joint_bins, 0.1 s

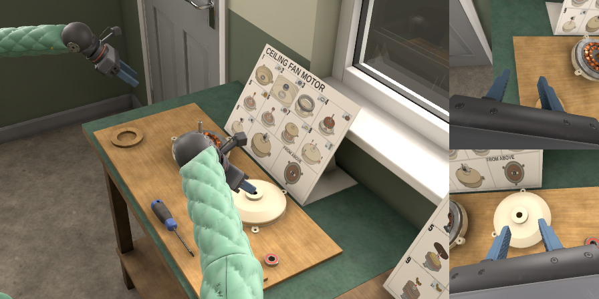R joints 104 49 -97 122 -118 70 68, 770 -135 127, 64 13 -76, 20 -98 1, 50. L joints 102 82 -90 123 -101 59 28, 720 436 158, 66 -21 -72, -30 -95 0, 50. Torso joints 457. Base. Camera 259 -941 936, 40 70 -60, 87 -50 0

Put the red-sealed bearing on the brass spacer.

127 136 127 131 126 128 128 115 128 128 128 128 128 128 128 117 129 128 128 128
